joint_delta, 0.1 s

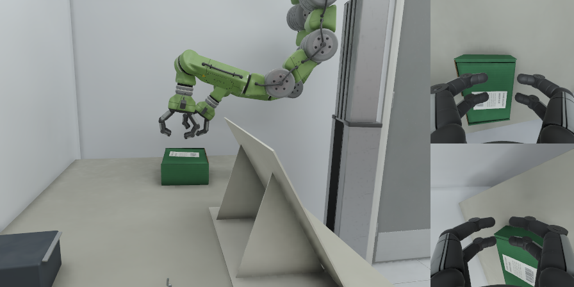R joints -23 -16 36 77 145 74 3, 559 -52 142, 60 2 -80, -80 -3 -60, 20, tips 18 -18 131, 18 18 130, -18 18 130, -18 -18 130. L joints 6 -3 37 74 137 122 -34, 535 251 168, 15 3 -99, 96 24 16, 44, tips 18 30 130, 18 -30 131, -18 -30 130, -18 30 131. Torso joints 840. Base. Camera 253 1304 364, 14 -97 -20, -99 -14 1

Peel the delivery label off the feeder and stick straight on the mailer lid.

R500500500500500500500499i500500500m500500500r500500500 L540523517471479533444499t500499501i500500500m500500500r500500500 B500500500
